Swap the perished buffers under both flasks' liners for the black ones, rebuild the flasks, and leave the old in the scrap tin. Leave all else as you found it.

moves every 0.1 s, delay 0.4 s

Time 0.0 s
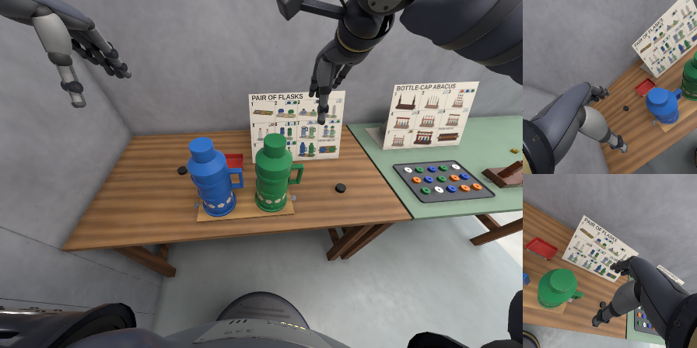C549 R531547343500600500508500600096t515488623i521606624m504606625r487607622l472604602e603522294 L431531331500600500493500400096t515512623i521394624m504394625r487393622l472396602e377503247

hold
Lm500502500
Li498500500m500519499r500511501l500502501
Li496500500m500544485r500542494l502524507
Li495500500m502554462r502563467l506554496
Lm502539457r503549448l507560467
Li498500500m502515471l504536455
Lm501504488l501509467
Lm500501494r500500496l500499488
Lm500500496r500499495l501500495
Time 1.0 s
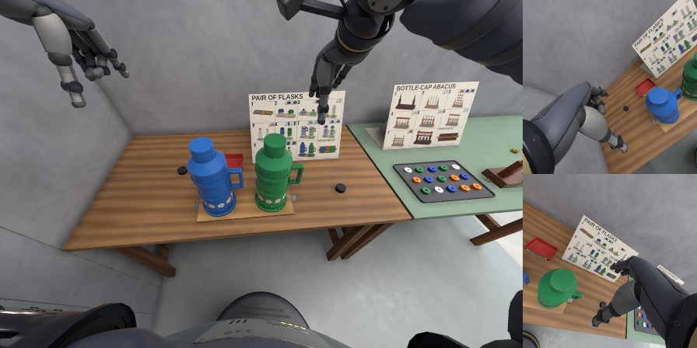C549 R531547343500600500508500600096t515488623i521606624m504606625r487607622l472604602e603522294 L431531331500600500493500400076t515512623i516395624m505449597r489452600l476440604e377503247

Ll501499496
Ri501500500r500489501l500498501
Ri502500500m501500500r500458494l502476507
Rm502500500r502437467l506446496
Rm502500500r503452448l507440467
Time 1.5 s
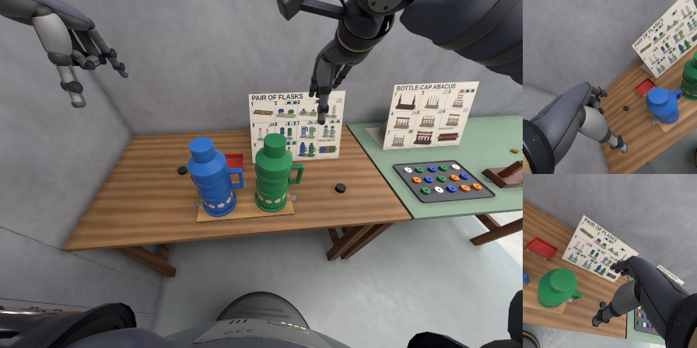C549 R531547343500600500508500600096t515488623i521606624m504606625r487607622l472604602e603522294 L431531331500600500493500400072t515512623i515394624m506457575r490460568l479462561e377503247

Ri501500500l505464455
Rl501491467
Rl500501486
Rr500500498l500501496
R500498500r500500496l500501497 L500498500
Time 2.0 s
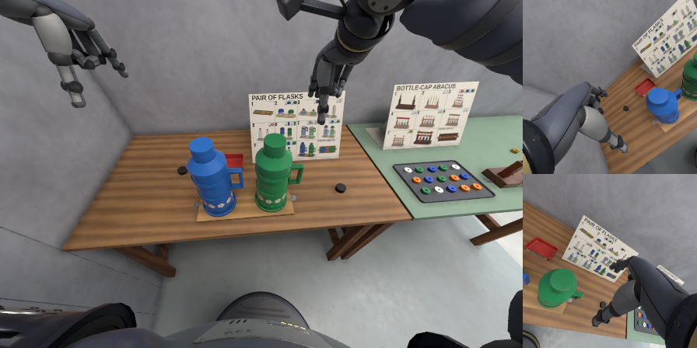C549 R531547343500600500508500600096t515488623i523606624m506606625r490540579l478540584e603522294 L431531331500600500493500400072t515512623i515394624m506456575r490460566l479461559e377503247

R500492500r500500498e500492500 L500492500e500492500
R500484500r500500498e500483500 L500484500e500483500
R500477499e500478500 L500477499e500478500
R500473499e499476500 L500473499e501476500
R500474500e499476500 L500474500e501476500
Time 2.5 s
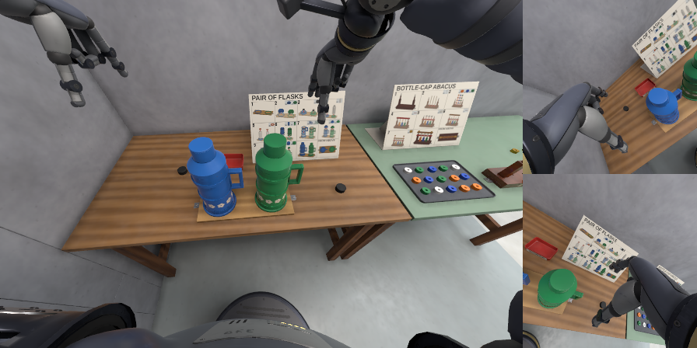C549 R531546343500600500508500600096t515488623i524605624m506606625r490540567l478539560e603522294 L431530331500600500493500400072t515512623i515394624m506456575r490460566l479461559e377503247

R500477500e500478500 L500477500e501477500
R500479500e500479500 L500479500e500479500
R500480500e500479500 L500479500e500480500
R500480500e500480500 L500480500e500480500
R500480499e501480500 L501481499e500480500
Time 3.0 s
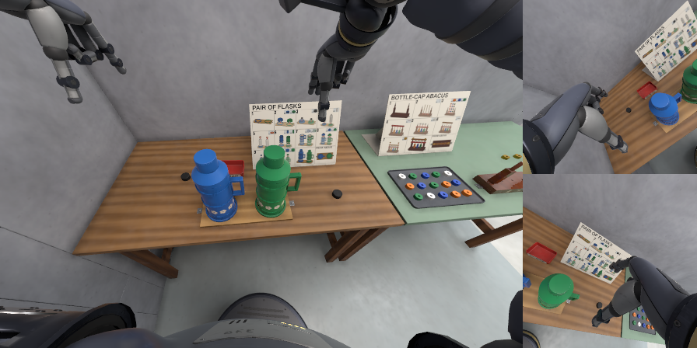C549 R531545343500600500508500600096t515488623i524605624m506606625r490540567l478539560e603522294 L430529331500600500493500400072t515512623i515394624m506456575r490460566l479461559e378503247

R500484500e501482500 L501484499e498482500
R501492500e502488500 L500491500e498488500
hold
R500500500
hold
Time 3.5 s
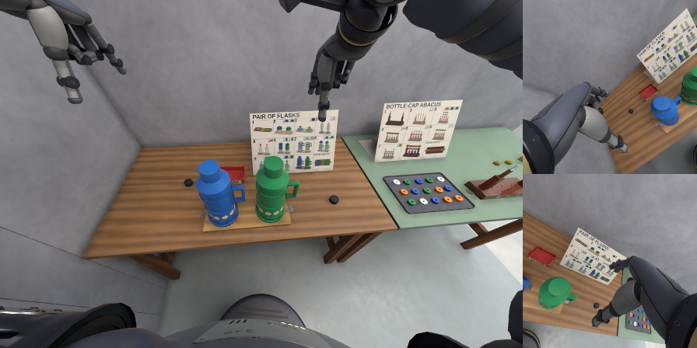C549 R531545343500600500508500600096t515488623i524605624m506606625r490540567l478539560e603523294 L431529331500600500493500400072t515512623i515394624m506456575r490460566l479461559e378504247

hold
hold
B504500495
B514500481
B527499463
R503502506 L503502507 B538498448
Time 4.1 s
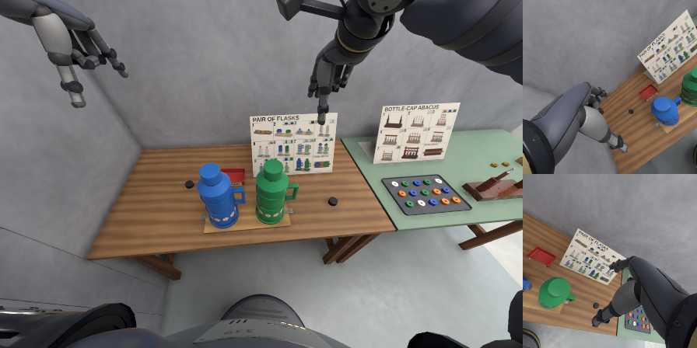C549 R531547343500600500508500600096t515488623i524605624m506606625r490540567l478539560e603522293 L431531331500600500493500400072t515512623i515394624m506456575r490460566l479461559e377503247

R505504508 L505502509 B546498440
B549497437
B547497438
B540498446
R500497495 B530499461
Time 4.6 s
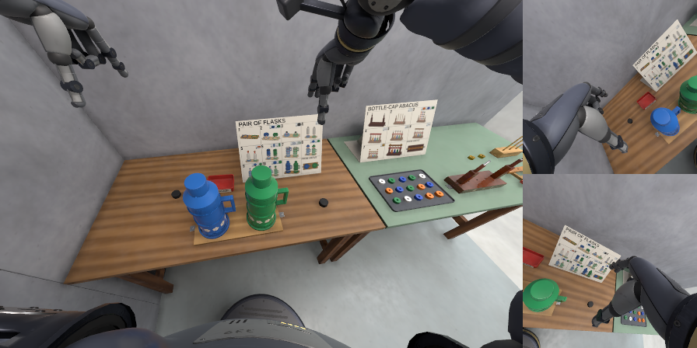C549 R531546343500600500508500600096t515488623i524605624m506606625r490540567l478539560e606522295 L431531331500600501493501400072t515512623i515394624m506456575r490460566l479461559e379503254

B518499477
L497499495 B506500494
R496498496 L496499495 B500500510
B499500522
B500500533
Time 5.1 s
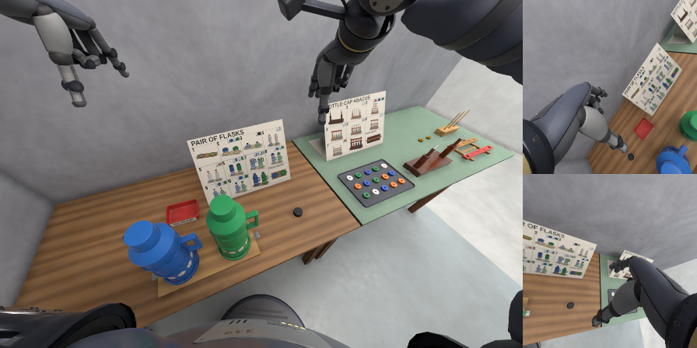C549 R531547343500600499508501600096t515488623i524605624m506606625r490540567l478539560e603522292 L431531331500600500493500400072t515512623i515394624m506456575r490460566l479461559e377503246

L499501501 B500500543
R500501503 B500500553
R499500500 B500500561
B500500568
R498498498 L498499497 B500500573
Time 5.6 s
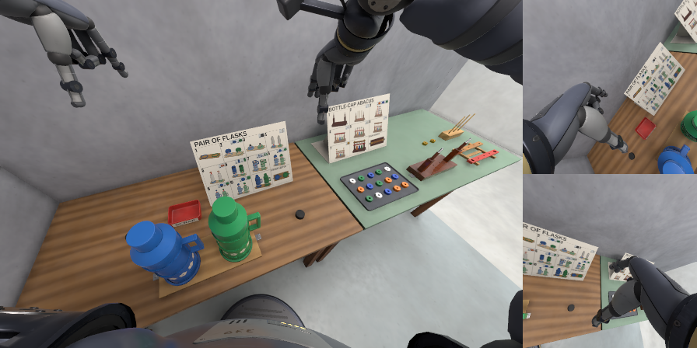C549 R531547343500600500508500600096t515488623i524605624m506606625r490540567l478539560e601522296 L430531331500600500493500400072t515512623i515394624m506456575r490460566l479461559e377503246

B500500576
R500500500 B500500577
B500500577
B500500576
B500500573
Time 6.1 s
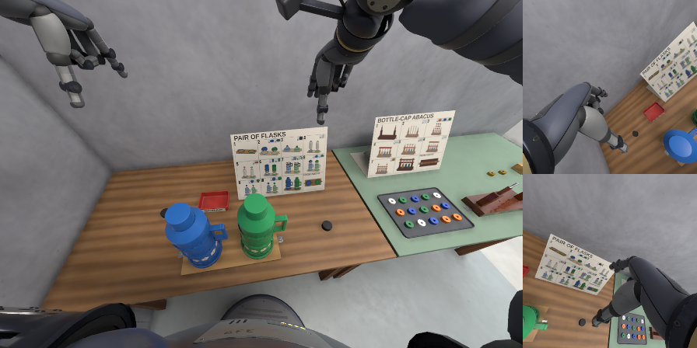C549 R531547343500600500508500600096t515488623i524605624m506606625r490540567l478539560e603522294 L430531330500600500493500400072t515512623i515394624m506456575r490460566l479461559e377504247

B500500567
B500500559
B500500551
B500500542
R502500500 L502499501 B500500531
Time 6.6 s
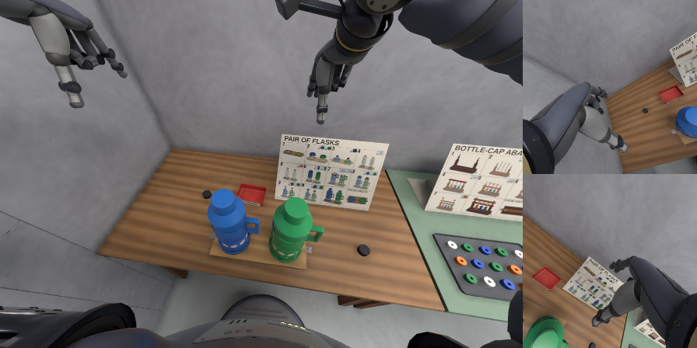C549 R531547343500600500508500600096t515488623i524605624m506606625r490540567l478539560e603522294 L430531330500600500493500400072t515512623i515394624m506456575r490460566l479461559e377504247

B500500520
B500500509
R502500500 L502500500
hold
hold
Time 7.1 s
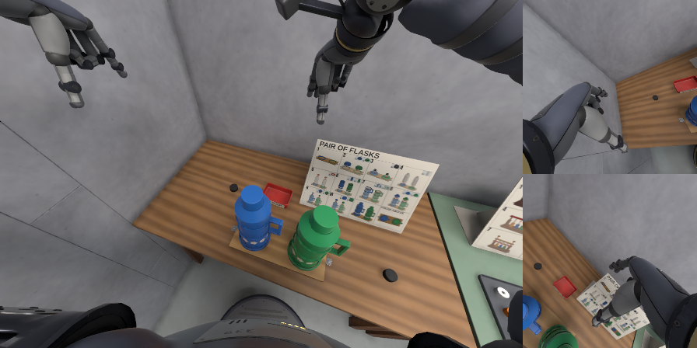C549 R531547343500600500508500600096t515488623i524605624m506606625r490540567l478539560e603522294 L430531331500600500493500400072t515512623i515394624m506456575r490460566l479461559e377504247

L500500500
hold
hold
hold
hold
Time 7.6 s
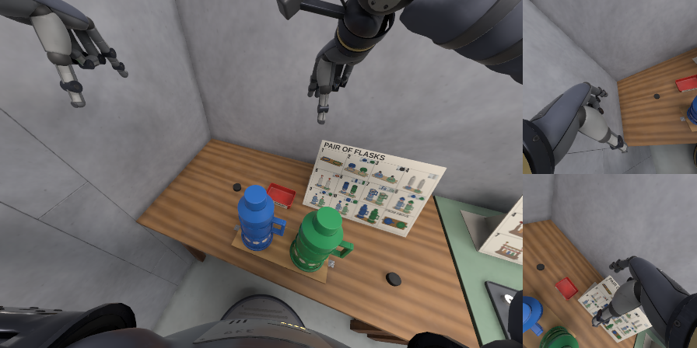C549 R531547343500600500508500600096t515488623i524605624m506606625r490540567l478539560e603522294 L431531331500600500493500400072t515512623i515394624m506456575r490460566l479461559e377503247

hold
L498503499499501500500
L494509498497503500500
L490516496494505499500e493510500
L487522494492507498500e491514499
L484528492490509497500e488520500
